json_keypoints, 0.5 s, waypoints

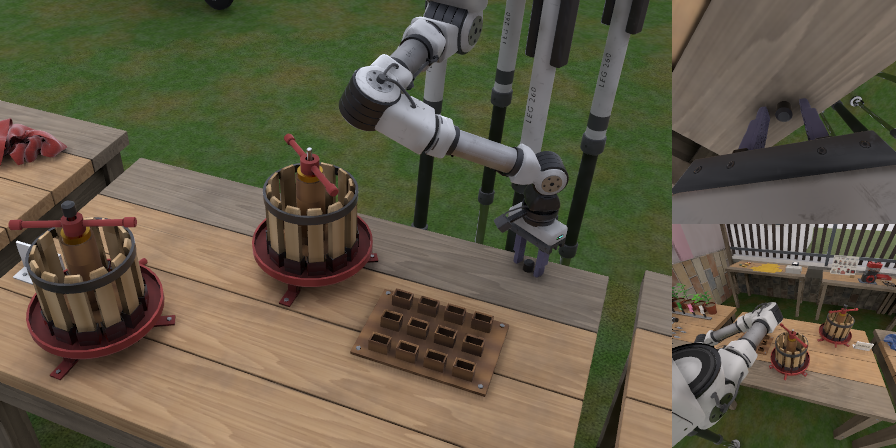R 328 356 15, 0 0 -100, -2 -100 0, 43. Base. Camera 1329 1016 1016, -48 -62 -62, -79 61 -1
{"arm": {"points": [328.8, 356.3, 135.4, 328.7, 388.0, 15.4, 327.7, 324.8, 15.4]}, "base": [0.0, 0.0, 0.000]}

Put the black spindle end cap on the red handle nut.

{"arm": {"points": [328.8, 356.3, 137.9, 328.4, 366.4, 17.9, 328.1, 346.4, 17.9]}, "base": [-0.2, 0.0, 0.000]}
